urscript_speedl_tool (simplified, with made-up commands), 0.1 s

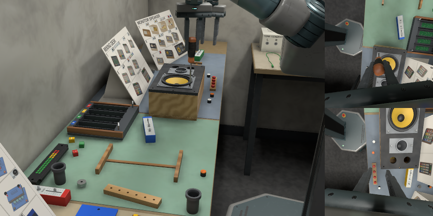R 216 420 1632, -1 100 0, -94 0 35, 46. L 117 374 1366, 0 100 1, -100 0 -8, 29. Base. Camera 1451, 0 42 91, 100 -1 0

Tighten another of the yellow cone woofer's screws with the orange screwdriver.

right: speedl(in_tool([0.000, 0.000, 0.000, 0.00, 0.00, 0.00]), a=5)
right: rq_move(163)
left: speedl(in_tool([0.002, 0.005, 0.001, 0.01, 0.00, 2.04]), a=5)
left: rq_move(255)
set_base([0.000, 0.000, 0.00])
